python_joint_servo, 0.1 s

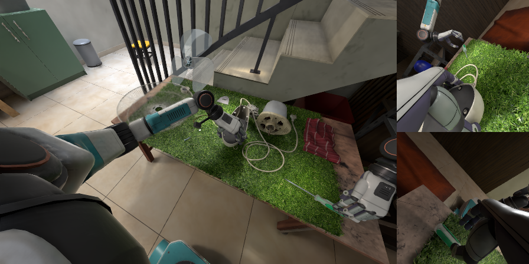R joints 83 46 -89 70 -79 105 20, 512 -313 57, -2 12 -99, -100 -6 1, 40, tips 15 20 122, 21 75 123, 4 75 122, -13 75 120, -28 77 107. L joints 41 37 -32 98 80 -67 -62, 551 115 68, 19 -16 -97, -6 98 -17, 81, tips 15 -1 122, 22 -95 121, 4 -98 123, -13 -106 119, -28 -93 102. Torso joints 185. Camera 175 42 544, 53 35 -77, 55 -84 0
right.servo_j([1.452, 0.797, -1.555, 1.228, -1.386, 1.835, 0.347])
right.gripper.move(0.040)
right.move_thumb(0.015, 0.020, 0.122)
right.move_index(0.021, 0.075, 0.123)
right.move_middle(0.004, 0.075, 0.122)
right.move_ring(-0.013, 0.075, 0.120)
right.move_little(-0.028, 0.077, 0.107)
left.servo_j([0.711, 0.653, -0.565, 1.702, 1.398, -1.169, -1.090])
left.gripper.move(0.081)
left.move_thumb(0.015, -0.001, 0.122)
left.move_index(0.022, -0.095, 0.121)
left.move_middle(0.004, -0.098, 0.123)
left.move_ring(-0.013, -0.106, 0.119)
left.move_little(-0.028, -0.093, 0.102)
torso.move(0.185)

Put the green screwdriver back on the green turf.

right.servo_j([1.499, 0.814, -1.581, 1.260, -1.351, 1.849, 0.366])
right.move_middle(0.004, 0.074, 0.123)
right.move_ring(-0.013, 0.075, 0.119)
left.servo_j([0.713, 0.654, -0.564, 1.701, 1.396, -1.170, -1.086])
left.gripper.move(0.066)
left.move_thumb(0.016, -0.021, 0.122)
left.move_index(0.021, -0.088, 0.123)
left.move_middle(0.004, -0.092, 0.123)
left.move_ring(-0.013, -0.101, 0.121)
left.move_little(-0.028, -0.094, 0.103)
torso.move(0.184)
